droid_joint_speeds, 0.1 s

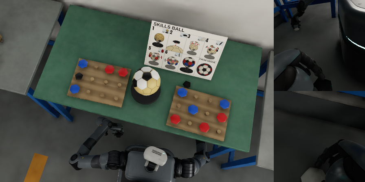R joints 17 34 -29 61 50 -26 27, 608 -327 23, 6 41 -91, 97 -26 -5, 24, tips 17 18 124, 26 74 125, 6 44 75, -13 40 67. L joints -18 63 -14 120 91 -66 -41, 299 263 151, -39 -10 -91, -41 91 7, 11, tips 16 -27 123, 25 -65 125, 6 -45 63, -14 -42 56. Torso joints 49. Base. Camera -59 66 2334, 32 5 -95, 14 -99 0

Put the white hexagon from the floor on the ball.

[0.01, -0.01, -0.01, -0.04, 0.02, 0.02, -0.03, 0.75, 0.000, 0.000, 0.000, 0.000, 0.000, 0.000, 0.000, 0.000, 0.000, 0.000, 0.000, 0.000, 0.00, 0.00, 0.00, 0.00, 0.00, 0.00, 0.00, 1.00, 0.000, 0.000, 0.000, 0.000, 0.000, 0.000, 0.000, 0.000, 0.000, 0.000, 0.000, 0.000, 0.000, 0.000, 0.000, 0.00]
